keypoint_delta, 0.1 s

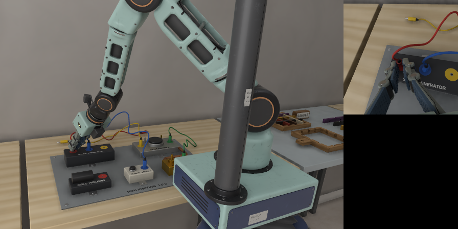R -311 448 959, -51 76 42, 63 -1 78, 11. Base. Camera 524, 2 31 95, 100 -6 0

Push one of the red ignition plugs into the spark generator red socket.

R499513501511504505496504488 B500500500
